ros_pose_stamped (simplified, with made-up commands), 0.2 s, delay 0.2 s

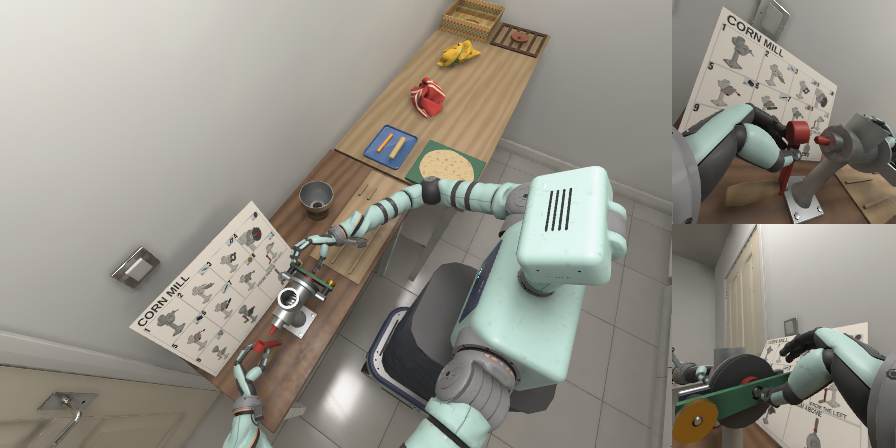R 496 153 191, -6 94 -32, 76 25 60, 52, tips 12 7 104, 18 72 105, 3 72 105. L 472 384 149, 1 -97 -24, -100 -1 -1, 11, tips 15 -27 104, 18 -51 105, 3 -50 104. Base. Camera 244 391 982, 27 -43 -86, -85 -53 0
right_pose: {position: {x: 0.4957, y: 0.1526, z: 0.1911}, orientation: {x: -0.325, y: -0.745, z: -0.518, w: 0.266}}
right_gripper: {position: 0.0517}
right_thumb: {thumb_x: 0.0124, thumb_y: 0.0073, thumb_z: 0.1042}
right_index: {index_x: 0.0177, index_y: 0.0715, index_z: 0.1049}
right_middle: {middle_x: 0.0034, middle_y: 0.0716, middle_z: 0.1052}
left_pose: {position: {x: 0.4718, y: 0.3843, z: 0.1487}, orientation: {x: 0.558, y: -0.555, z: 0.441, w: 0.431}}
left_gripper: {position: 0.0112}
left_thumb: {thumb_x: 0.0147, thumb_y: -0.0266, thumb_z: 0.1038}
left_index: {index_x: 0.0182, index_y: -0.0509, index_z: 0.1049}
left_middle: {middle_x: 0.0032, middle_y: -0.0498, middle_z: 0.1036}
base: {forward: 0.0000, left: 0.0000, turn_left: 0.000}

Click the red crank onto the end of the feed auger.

right_pose: {position: {x: 0.4954, y: 0.1495, z: 0.1914}, orientation: {x: -0.325, y: -0.745, z: -0.518, w: 0.265}}
right_gripper: {position: 0.0519}
right_thumb: {thumb_x: 0.0125, thumb_y: 0.0072, thumb_z: 0.1042}
right_index: {index_x: 0.0177, index_y: 0.0717, index_z: 0.1049}
right_middle: {middle_x: 0.0035, middle_y: 0.0717, middle_z: 0.1053}
left_pose: {position: {x: 0.4716, y: 0.3818, z: 0.1496}, orientation: {x: 0.558, y: -0.555, z: 0.441, w: 0.431}}
left_gripper: {position: 0.0000}
left_thumb: {thumb_x: 0.0193, thumb_y: -0.0548, thumb_z: 0.0909}
left_index: {index_x: 0.0171, index_y: -0.0309, index_z: 0.0959}
left_middle: {middle_x: 0.0042, middle_y: -0.0446, middle_z: 0.1015}
